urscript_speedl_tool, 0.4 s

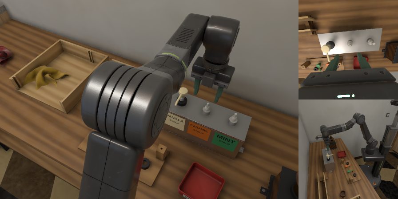R 176 559 498, 0 100 0, 88 0 -47, 58. Camera 805, -1 76 65, 100 1 0

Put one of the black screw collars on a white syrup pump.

speedl(in_tool([-0.171, -0.096, 0.070, 0.00, 0.00, 0.00]), a=5)
rq_move(121)
